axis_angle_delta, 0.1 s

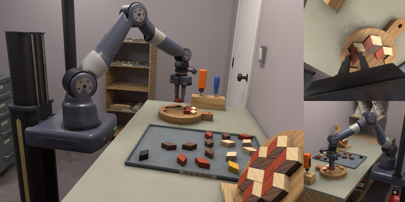R 436 377 91, 0 0 -100, 83 -56 0, 28. Base. Camera 514 -855 404, -17 95 -27, 98 19 4

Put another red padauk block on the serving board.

position: -0.2 1.1 -0.3; rotation: 0.09 -0.04 1.00 4.5; gripper: 0.0
base: 0.0 0.0 0.0
